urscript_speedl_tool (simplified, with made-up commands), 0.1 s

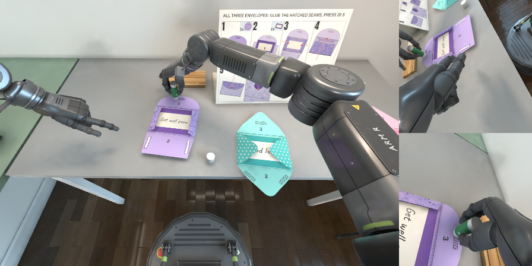R -88 445 464, -1 100 -2, -88 0 47, 16, tips 12 37 124, 24 67 125, 4 68 124, -16 136 106, -36 119 90. L -349 421 265, -16 99 -3, -96 -17 -20, 0, tips 56 -104 74, 27 -143 97, 5 -34 71, -9 -31 65, -28 -32 58. Base. Head 0 49. Camera 493, 0 85 53, 100 0 0

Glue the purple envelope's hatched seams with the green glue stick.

right: speedl(in_tool([-0.018, -0.054, -0.003, 0.00, 0.00, 0.00]), a=5)
right: rq_move(251)
right: set_thumb([0.000, 0.000, 0.000])
right: set_index([0.000, 0.000, 0.000])
right: set_middle([0.000, 0.000, 0.000])
right: set_ring([0.000, 0.000, 0.000])
right: set_little([0.000, 0.000, 0.000])
left: speedl(in_tool([0.000, 0.000, 0.000, 0.00, 0.00, 0.00]), a=5)
left: rq_move(254)
left: set_thumb([0.000, 0.000, 0.000])
left: set_index([0.000, 0.000, 0.000])
left: set_middle([0.000, -0.005, -0.012])
left: set_ring([0.000, -0.009, -0.013])
left: set_little([-0.001, -0.002, -0.010])
set_base([0.000, 0.000, 0.00])
set_head([0.00, 0.00])
